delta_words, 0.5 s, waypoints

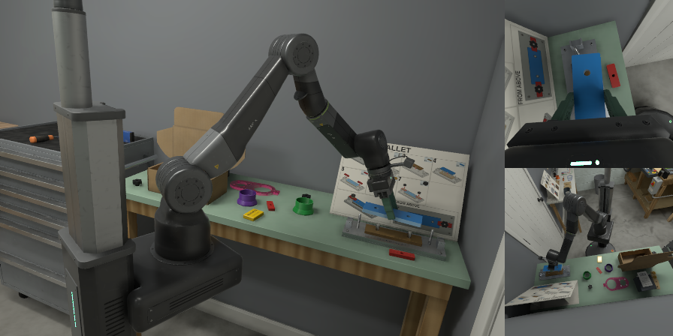R 464 414 955, 40 90 -13, -47 8 -88, 56. Base. Camera 1382, 2 30 95, 100 -7 0

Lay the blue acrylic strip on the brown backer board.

R right 22 down 39 away 11 tipnear 5 ccw 5 tipleft 1 close 10 B500500500
